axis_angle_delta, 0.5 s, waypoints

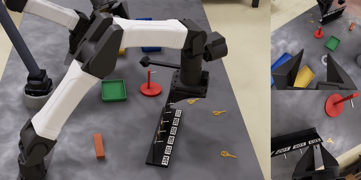R 413 -31 65, 3 22 -98, 14 97 22, 20. L 223 221 157, 52 -51 -68, -76 -65 -9, 75. Camera 398 -1070 868, -8 80 -60, 100 9 0

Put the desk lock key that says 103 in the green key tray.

right position: 2.3 -0.3 1.9; rotation: -0.13 -0.99 0.08 7.9; gripper: 1.8
